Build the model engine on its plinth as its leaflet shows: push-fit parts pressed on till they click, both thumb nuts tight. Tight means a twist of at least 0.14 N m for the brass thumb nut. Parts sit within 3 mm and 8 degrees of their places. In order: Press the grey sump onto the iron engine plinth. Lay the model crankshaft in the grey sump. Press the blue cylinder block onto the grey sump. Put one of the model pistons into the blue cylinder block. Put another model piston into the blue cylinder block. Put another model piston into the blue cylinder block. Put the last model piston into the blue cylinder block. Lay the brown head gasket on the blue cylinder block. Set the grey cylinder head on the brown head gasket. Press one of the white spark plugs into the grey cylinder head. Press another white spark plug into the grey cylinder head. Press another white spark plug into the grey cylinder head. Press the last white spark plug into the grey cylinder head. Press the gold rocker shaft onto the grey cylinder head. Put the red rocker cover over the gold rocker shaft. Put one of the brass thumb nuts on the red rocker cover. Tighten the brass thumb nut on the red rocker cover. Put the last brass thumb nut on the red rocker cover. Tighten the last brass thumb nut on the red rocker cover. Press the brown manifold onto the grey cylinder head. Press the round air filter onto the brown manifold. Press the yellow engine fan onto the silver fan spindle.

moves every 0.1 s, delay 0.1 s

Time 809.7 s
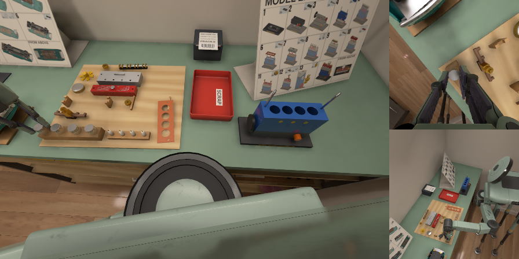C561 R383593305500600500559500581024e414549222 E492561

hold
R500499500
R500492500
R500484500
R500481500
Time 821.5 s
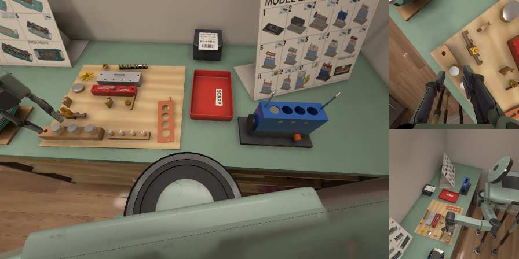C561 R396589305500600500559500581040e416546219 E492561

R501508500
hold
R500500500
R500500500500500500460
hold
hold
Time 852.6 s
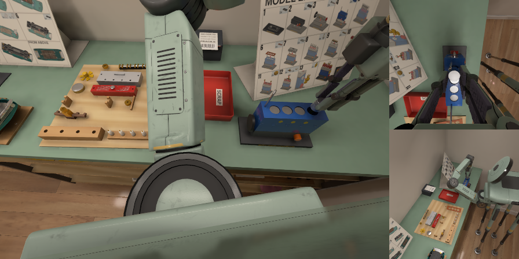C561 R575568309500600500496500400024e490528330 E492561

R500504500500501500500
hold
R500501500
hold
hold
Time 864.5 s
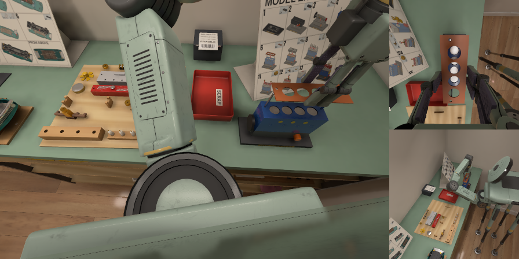C561 R562560309500600500496500400053e478527327 E492561

R499505500
R500505500
R500504500
R500503500
hold
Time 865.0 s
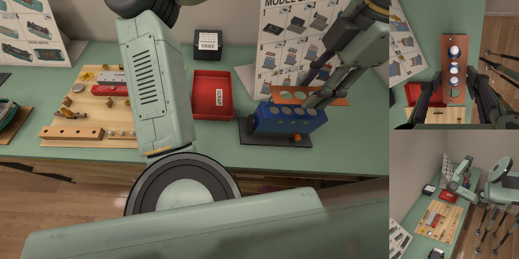C561 R562562309500600500496500400053e478527327 E492561

hold
hold
R500511500
R500521500
R500525500
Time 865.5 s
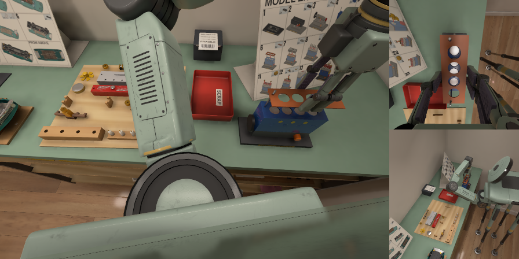C561 R562564309500600500496500400053e477528328 E492561

R500523500
R500518500
R500512500
R500505500
hold
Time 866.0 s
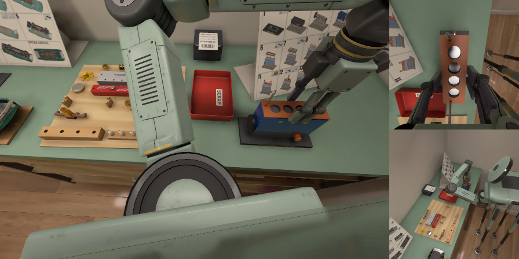C561 R562576309500600500496500400053e476532329 E492561

hold
R500500500500500500510
hold
hold
hold
hold
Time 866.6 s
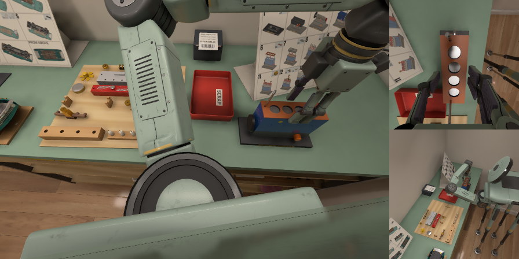C561 R562576309500600500496500400064e476533330 E492561

hold
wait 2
R499491505500500500509
R498484513
R494484526
R490489539
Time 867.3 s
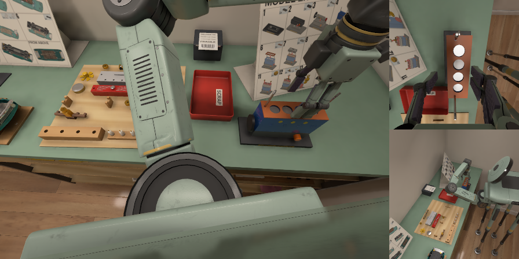C561 R561571313500600500496500400073e475532329 E492561

R484493546
R480497547
R475499545
R471501543
R466502540e475505492
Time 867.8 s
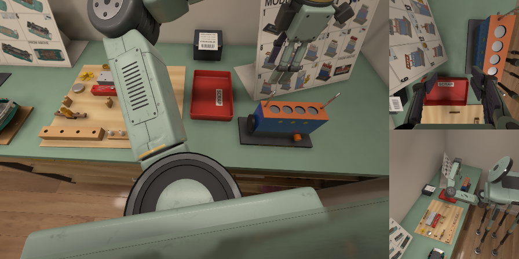C561 R550568338500600499496499400072e467537329 E492561

R463503536e472499486
R459504532e471502486
R456505529e471507487
R454506524e470498480
R452507520e469497477
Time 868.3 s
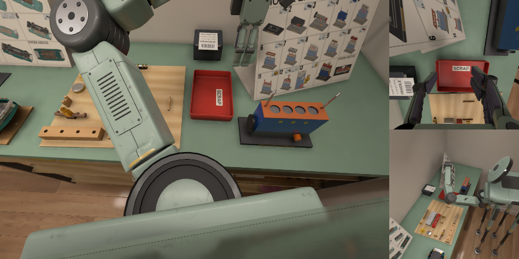C561 R531570354501600499496499400072e452540323 E492561

R452506516
R449507514
R450507511e473499474
R449508508e474496471
R450507505
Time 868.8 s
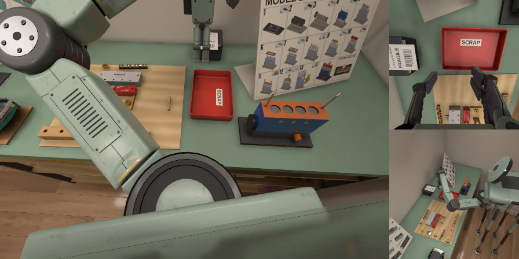C561 R504574363501600500496500400072e436541310 E492561

R448509504
R447509502e478499470
R448509501e481495469
R448508500
R449510499
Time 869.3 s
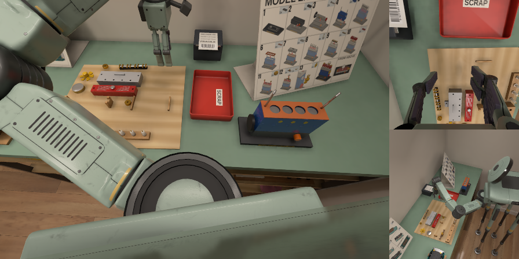C561 R475578365500600500496500400072e423542295 E492561

R449510499
R449510499e490497476
R449510499e492494476
R450510500
R452512502
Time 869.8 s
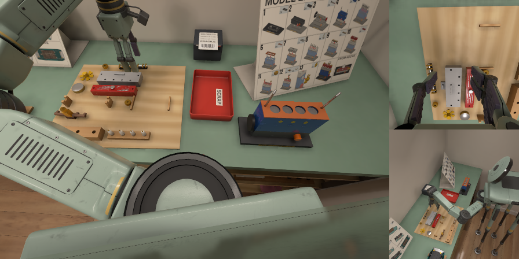C561 R444584364501600500496500400072e416544282 E492561

R454514502
R466512503
R478510503
R491508502
R498505501
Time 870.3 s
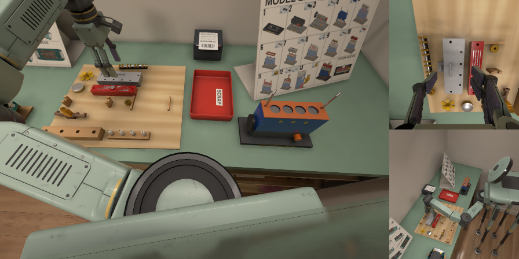C561 R425591365501600500496500400072e413549278 E492561

R501502501
hold
hold
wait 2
R501513500
R501524500
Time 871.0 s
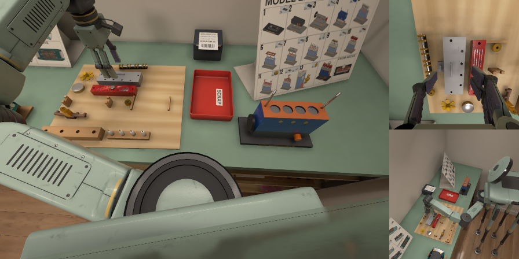C561 R425592365500600500496500400072e413550278 E492561

R500524500
R500518500
R500509499
R500506499
R500506500500500500460
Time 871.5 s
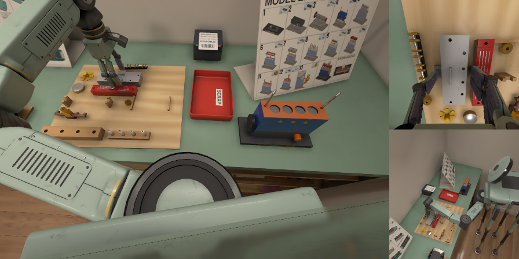C561 R426600366500600500496500400072e412554278 E492561

R500506501501500500460
R500505501501500499460
R500505500501500499460
R500502499501500500460
R500502499501500500490
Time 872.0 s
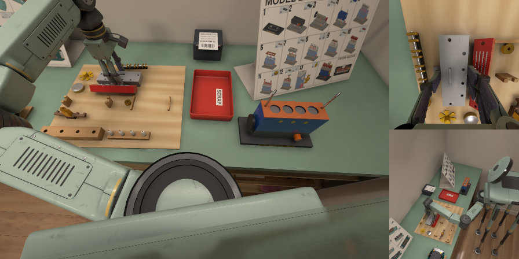C561 R426601366500600499496499400054e412554278 E492561

R500502500500500500490
R500502500500500500490
R500498500
R500490500
R500484500
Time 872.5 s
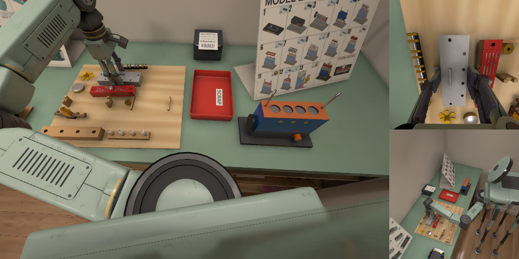C561 R426601365500600500496500400054e412554277 E492561

R500483500
R500487500
hold
hold
hold
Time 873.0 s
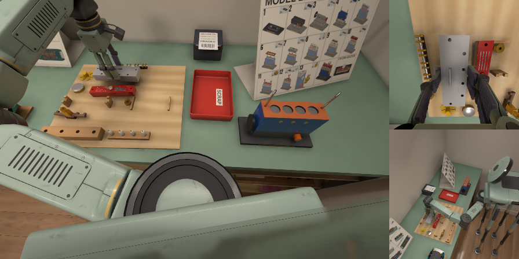C561 R426595365500600500496500400053e412551278 E492561

R511493498
R525485497
R538481496
R546482496
R550483496
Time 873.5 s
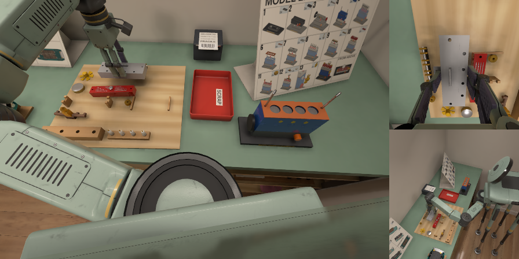C561 R435590364500600500496500400053e414548279 E492561

R551482496
R550483496
R550484496
R550485495
R552484495
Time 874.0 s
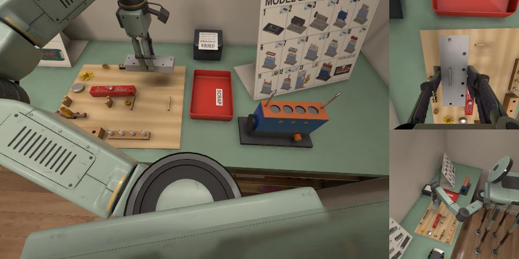C561 R463581362500600500496500400054e419540286 E492561

R552484494
R551485493
R551485491
R550485490
R550485488e521494523
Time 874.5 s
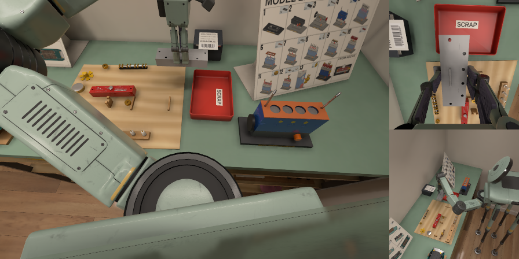C561 R491572359500600500496500400053e429532296 E492561

R548485487e522497524
R549485485e525493522
R549485482e526497524
R547486480e527496522
R546486478e529497521
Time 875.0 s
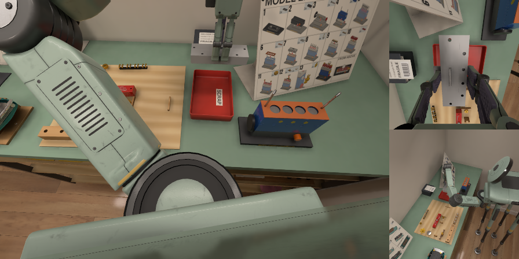C561 R518564351500600500496500400054e442528309 E492561

R545485474e530497520
R542487472e530492514
R541487469e531493514
R539487466e532496514
R537488463e533499515
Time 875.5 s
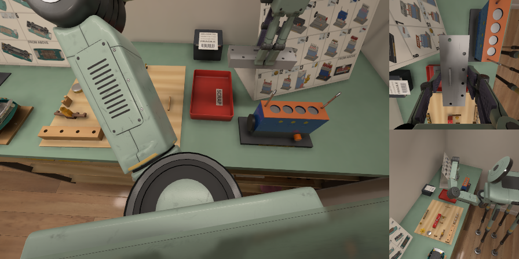C561 R543557336500600500496500400054e459525318 E492561

R533490461e532498512
R528492459e529494507
R523494460e527499508
R516498468e521502507
R509502479e512500503
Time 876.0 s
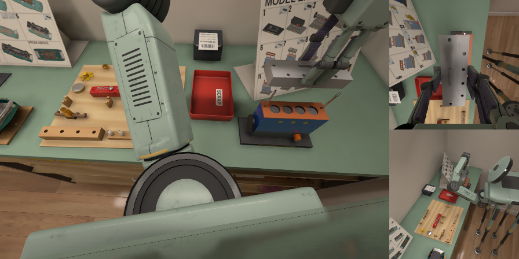C561 R560552315500600500496500400053e476524324 E492561

R504504489
R501506496
R500506500
R500504501
hold
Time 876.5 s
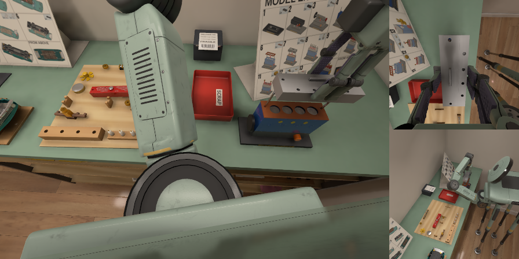C561 R562555309500600500496500400054e479524325 E492561

hold
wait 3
R500501499
R500502499
R500503500
R500504500
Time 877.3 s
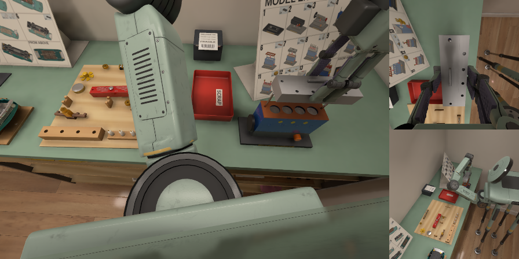C561 R562556309500600500496500400053e479525326 E492561

R500505500
R500504500
R500502500
hold
hold
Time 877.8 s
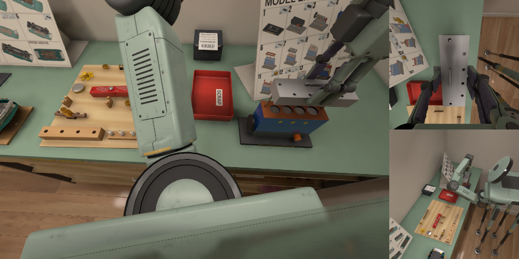C561 R562558309500600500496500400053e478526326 E492561

R500510500
R500521500
R499526500
R500523500
R500518500
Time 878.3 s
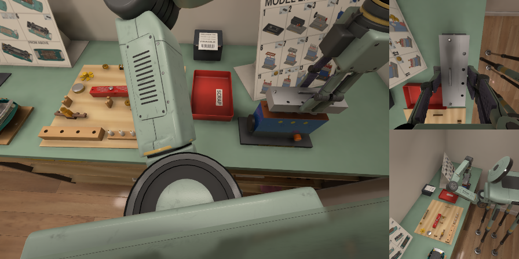C561 R562566309500600500496500400053e477528327 E492561

R500511500
R500505500
R500501500
hold
hold
R500501500501500500514
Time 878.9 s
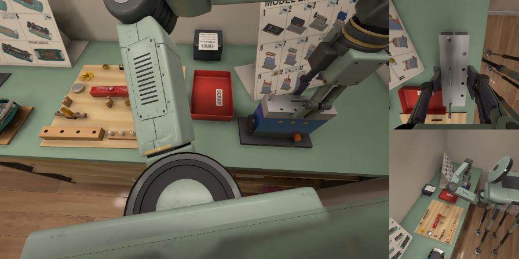C561 R562571309500600500496500400054e476531329 E492561

hold
hold
hold
hold
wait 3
R500486500500498500500
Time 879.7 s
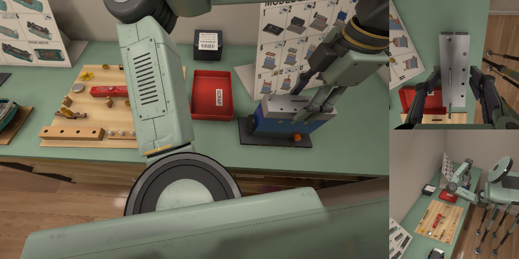C561 R562571309500600500496501400068e476530329 E492561

R498472500500496500460
R491463500500491500460
R482461501500486500460
R468470502500483501463
R456482503500482501500
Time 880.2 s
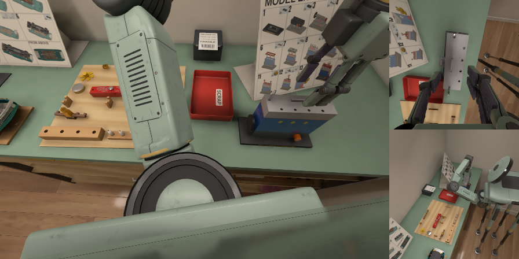C561 R558557309501600501509500400053e473524324 E492561

R450497503499482500500
R448506503499482500500
R448511502500482501500e451518480
R449515501500482501500
R449518502500481501500
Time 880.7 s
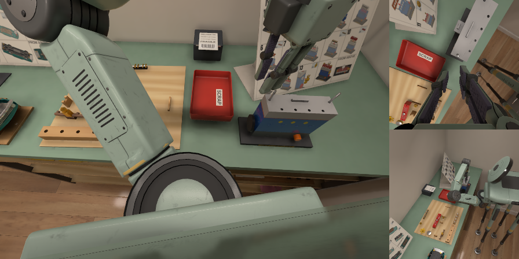C561 R532554310501600501542500409024e448527313 E492561

R449518502499481501500
R449519501499481501500e455518457
R451520501500482501500e458511446
R450521500500482501500e462506435
R451520499500482501500e470503431
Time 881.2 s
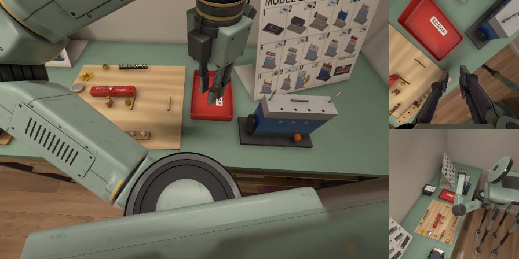C561 R504565311501600501571500430024e423538291 E492561

R452519499500482501500e478504433
R452519498500482500500e486503432
R451519497500482500500e490507436
R450518497500481501500e497503438
R449517496500481501500e500507444
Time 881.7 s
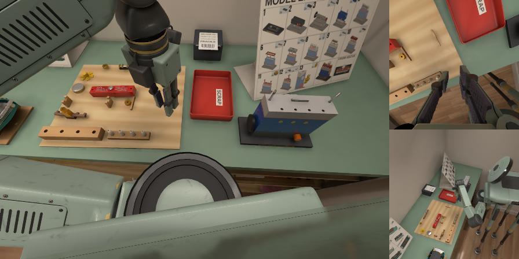C561 R480574310501600500589499455024e411541254 E492561

R451516495500482501500e504505449
R450515494500482501500e508501451
R449514493500483501500e508504457
R451512491500488501500e509504464
R455510491500493501500e511499469
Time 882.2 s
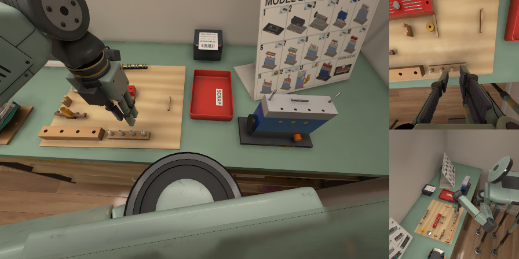C561 R450584307501600500600499492024e414544226 E492561

R466507492e508501479
R476506494
R488506497
R497504500
R501502501
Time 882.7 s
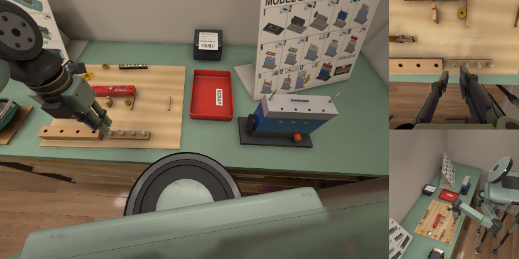C561 R433589302500600500600500498024e417546216 E492561

hold
hold
hold
R501513501
R501525501501499499500
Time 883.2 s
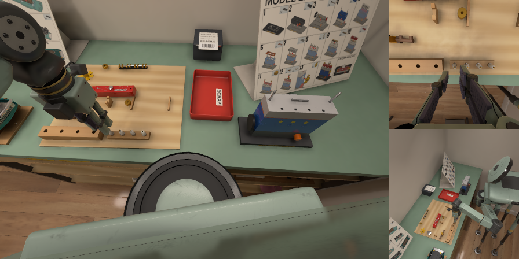C561 R433590303500600500600500498024e417546216 E492561

R501525500
R500518500500500500500
R500510500
R500503500
hold
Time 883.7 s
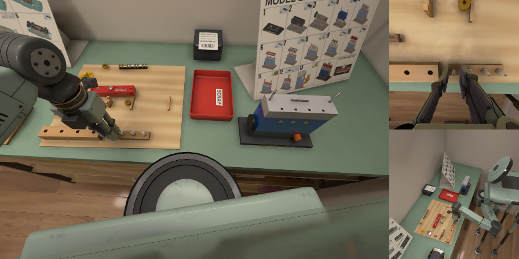C561 R434600303500600500600500499024e416551215 E492561

R500499500500500500476
hold
hold
hold
hold
hold
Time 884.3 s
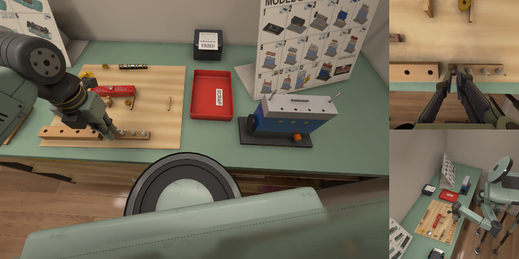C561 R434600303500600500600500499010e416551215 E492561

hold
hold
R500499500
R500492500
R500486500
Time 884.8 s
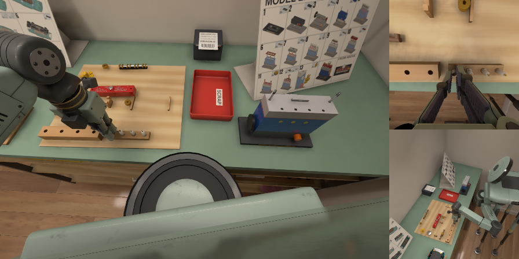C561 R434599303500600500600500499009e416551215 E492561

R500485500
R500487500
R500492500
hold
hold
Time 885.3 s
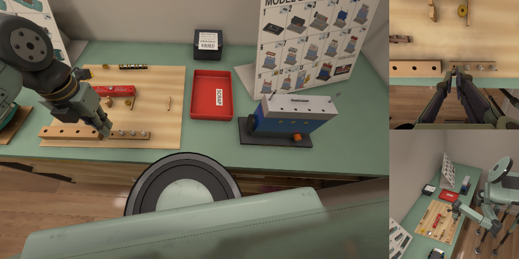C561 R434593303500600500600500499009e417548216 E492561

R505497513
R510493527
R516492538
R521491544
R525490545501504500500
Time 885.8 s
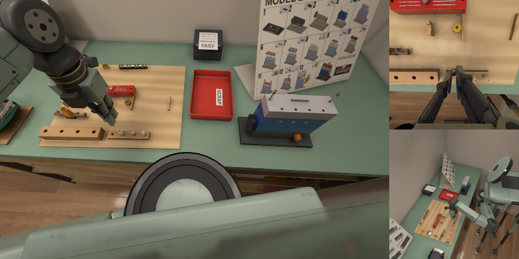C561 R438590313501600500600499498009e414543227 E492561

R528488544501509500500
R531487541501513500500
R535485538501517500500
R539483534501519500500
R541482529501518500500
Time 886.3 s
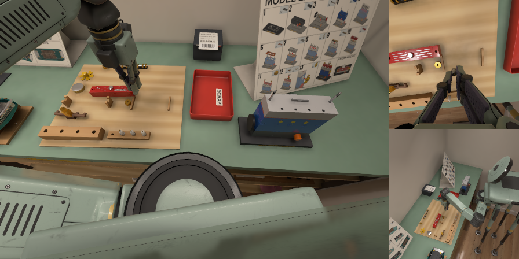C561 R452584335500600500599500483009e414536257 E492561

R544480522501518500500
R546479514500519500500
R547478506500519499500e513498537
R548477500500518499500e512505538
R546479493500518500500
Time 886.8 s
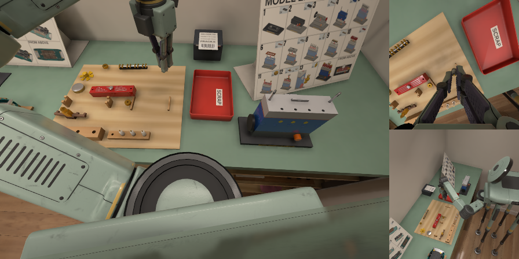C561 R478572347500600500584500447009e421531280 E492561

R546479488500518500500
R546479483500518499500
R546480478500519499500
R543482475500518500500
R542483473499518500500
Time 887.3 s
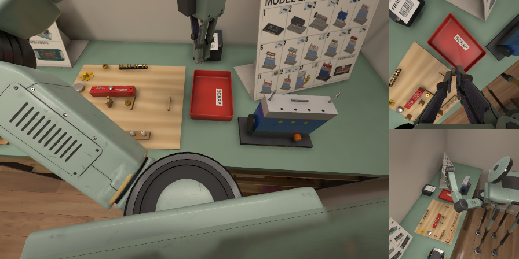C561 R504561340500600501561500421009e431527294 E492561

R541485471499518499500e522496524
R541486469499518499500e524502529
R539488468499518500500e527497524
R539491467500518500500e529493520
R540494466500518499500e534500528
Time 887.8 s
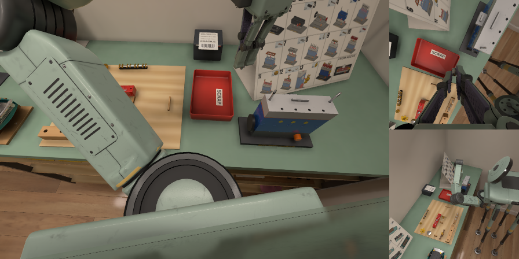C561 R527552323500600500530500405009e444523306 E492561

R540500466499518499500e536501528
R536510470499517500500e533502523
R529518475500514500500e531512525
R518522485500508499500e520517522
R508521495
